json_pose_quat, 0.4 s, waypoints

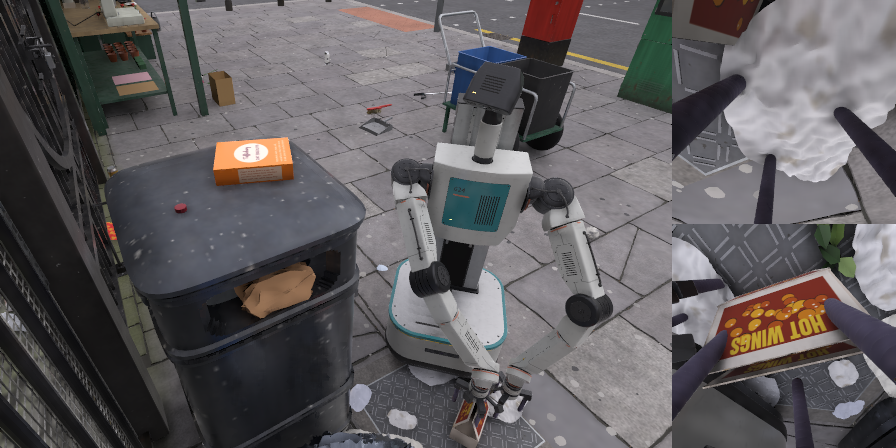R 429 126 133, 0 0 -100, 97 23 0, 116. L 310 276 16, 1 -1 -100, -87 -50 -1, 116. Camera 1343 -165 1623, -77 -20 -60, -26 97 0
{"right": {"position": [0.429, 0.126, 0.133], "rotation": [0.001, 0.622, 0.783, 0.000], "gripper": 0.116}, "left": {"position": [0.310, 0.276, 0.016], "rotation": [0.001, 0.866, -0.500, 0.008], "gripper": 0.116}}

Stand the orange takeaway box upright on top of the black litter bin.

{"right": {"position": [0.428, 0.126, 0.133], "rotation": [0.001, 0.622, 0.783, 0.001], "gripper": 0.075}, "left": {"position": [0.309, 0.276, 0.013], "rotation": [0.001, 0.866, -0.500, 0.002]}}
